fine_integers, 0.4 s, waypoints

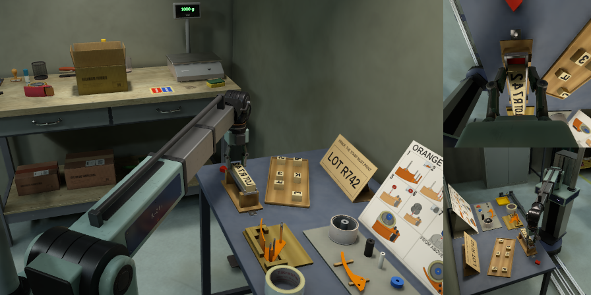R 745 314 95, 0 -1 -100, 90 -43 0, 44. Base. Camera -143 -575 773, 61 66 -44, 74 -68 0
74457,31432,9492,26545,16663,-103,4379,0,0,0

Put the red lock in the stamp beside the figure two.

74473,31437,11239,26522,16655,-113,4381,-9,-20,-1
